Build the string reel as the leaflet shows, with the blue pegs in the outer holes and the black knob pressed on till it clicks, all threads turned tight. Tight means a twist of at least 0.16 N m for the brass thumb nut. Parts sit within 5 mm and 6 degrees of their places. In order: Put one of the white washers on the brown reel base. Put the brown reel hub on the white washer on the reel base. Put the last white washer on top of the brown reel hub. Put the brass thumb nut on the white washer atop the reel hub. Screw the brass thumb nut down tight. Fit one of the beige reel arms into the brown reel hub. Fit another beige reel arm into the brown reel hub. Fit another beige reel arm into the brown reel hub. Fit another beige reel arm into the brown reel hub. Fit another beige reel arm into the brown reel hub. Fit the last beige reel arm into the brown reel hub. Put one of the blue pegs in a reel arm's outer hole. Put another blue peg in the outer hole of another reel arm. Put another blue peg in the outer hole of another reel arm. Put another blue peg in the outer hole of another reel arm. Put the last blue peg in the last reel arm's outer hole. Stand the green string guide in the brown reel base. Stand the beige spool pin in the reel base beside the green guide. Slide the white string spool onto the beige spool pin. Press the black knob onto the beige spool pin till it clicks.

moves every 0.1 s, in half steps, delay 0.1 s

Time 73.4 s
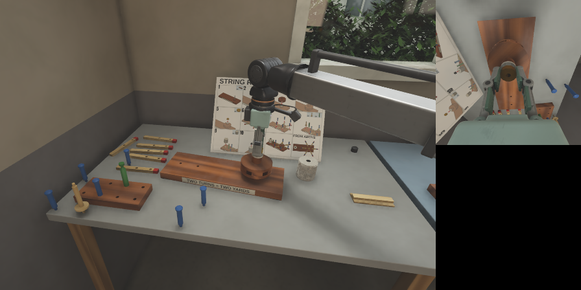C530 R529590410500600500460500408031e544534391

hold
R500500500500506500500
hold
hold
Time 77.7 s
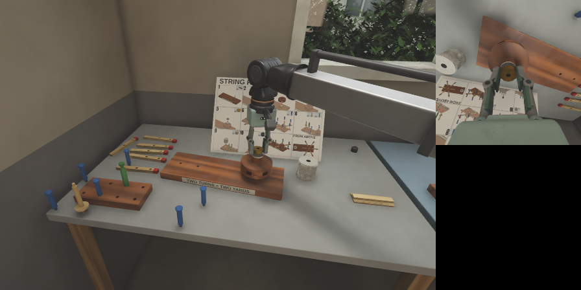C530 R529590410500600500401500488031e544534391

R500500500500526500495
R500500500500570500500
R500500500501614501500
R500500500501640501500
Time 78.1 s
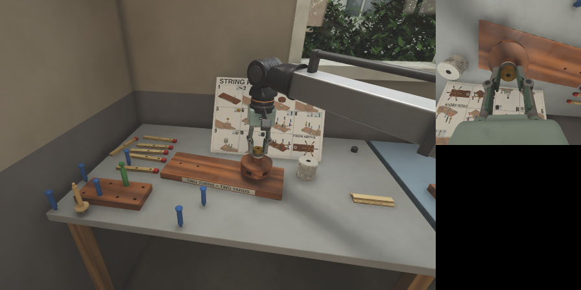C530 R529590410500600500400500508031e544534391

R500500500500648500500
R500500500500650500500
R500500500500652500500
R500500500500652500500
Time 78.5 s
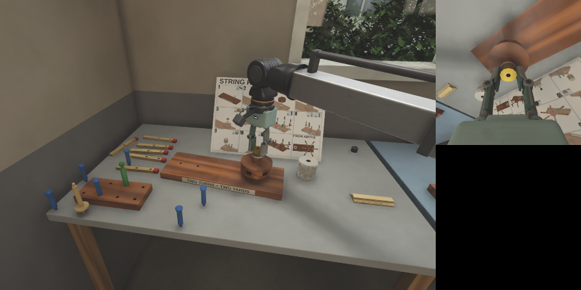C530 R529590410500600500438500578031e544534390

R500500500500652500500
R500500500500652500500
R500500500500652500500
R501500499500652500500
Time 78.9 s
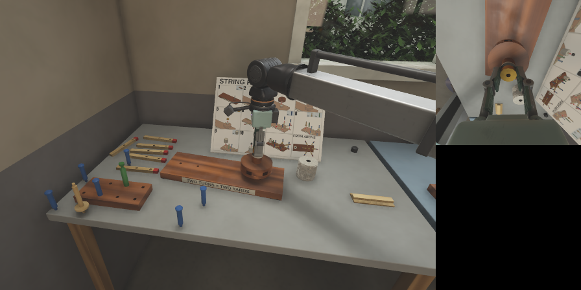C530 R529590410500600500517500598031e544534391

R501500499500652500500
R501500499500652500500
R501500499500652500500
R501500499500652500500
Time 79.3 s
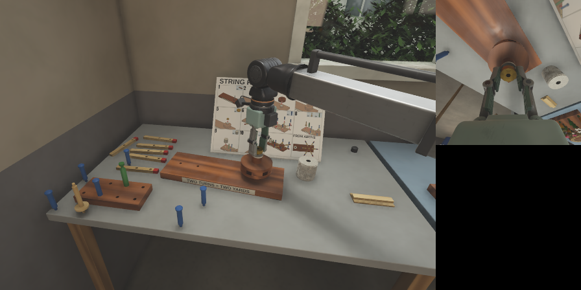C530 R529590410500600500585500552031e544534391

R501500499500652500500
R501500499500652500500
R501500499500652500500
R499500499500652500500
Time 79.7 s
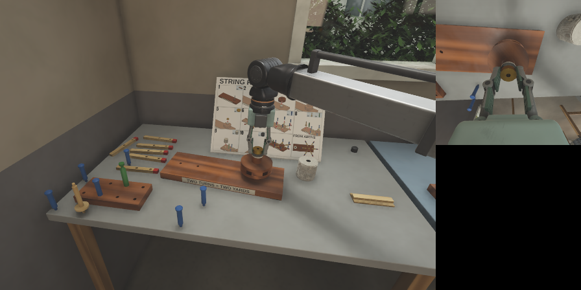C530 R529590410500600500596500471031e544534391

R499500499500652500500
R499500499500652500500
R500500500500652500500
R500500500500652500500
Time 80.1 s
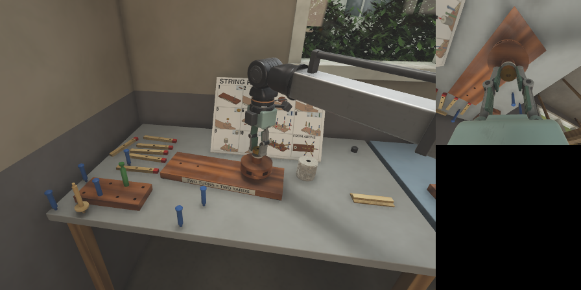C530 R529590410500600500541500409031e544534391

R500500500500652500500
R500500500500652500500
R499500499500626500500
R500500500500582500500
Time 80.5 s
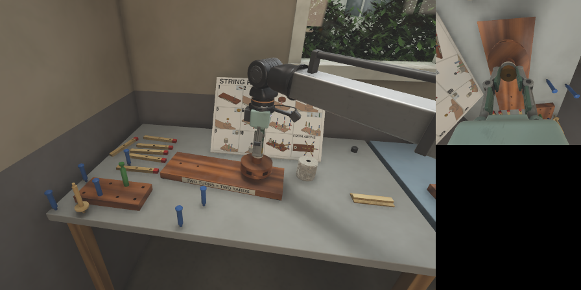C530 R529590410500600500459500409031e544534391

hold
hold
hold
hold
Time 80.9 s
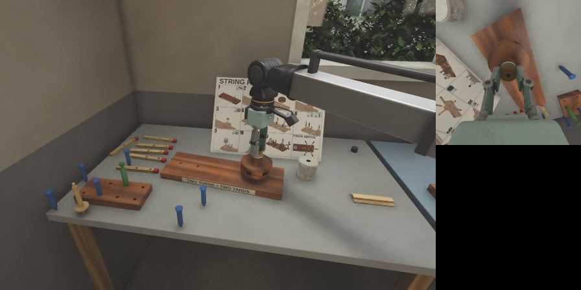C530 R529590410500600500438500422031e544534391

R500500500500500500510
R500500500500500500509
hold
hold
R500500500500492500500
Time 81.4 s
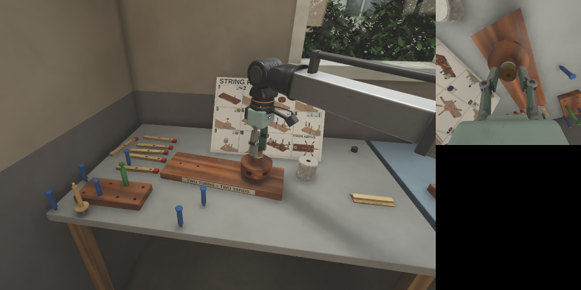C530 R529590410500600500438500422040e544534391

R500500500500452500500
R500500500500406500500
R500500500500372500500
R500500500500356500500
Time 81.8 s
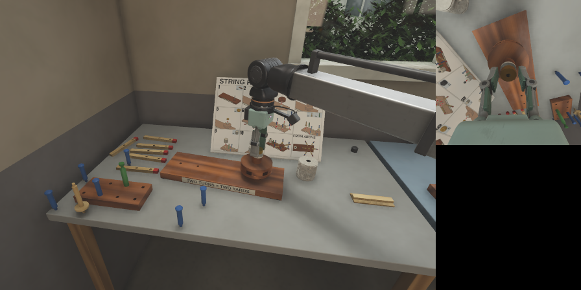C530 R529590410500600500463500407040e544534391

R500500500500350500500
R500500500500348500500
R500500500500348500500
R500500500500348500500
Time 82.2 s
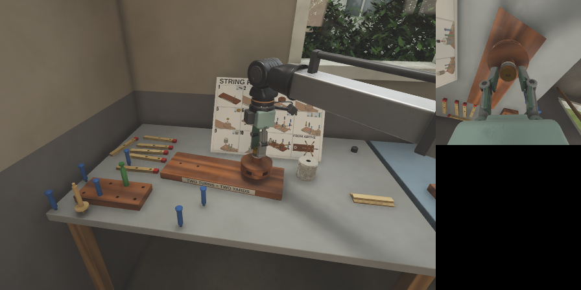C530 R529590410500600500534500406040e544534390

R500500500500348500500
R500500500500348500500
R500500500500348500500
R500500500500350500500
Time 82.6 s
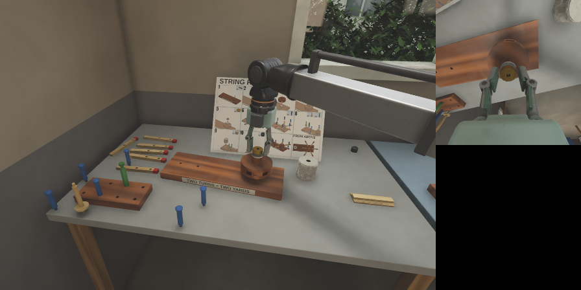C530 R529590410500600500596500473040e544534390

R500500500500350500500
R500500500500348500500
R500500500500348500500
R500500500500348500500
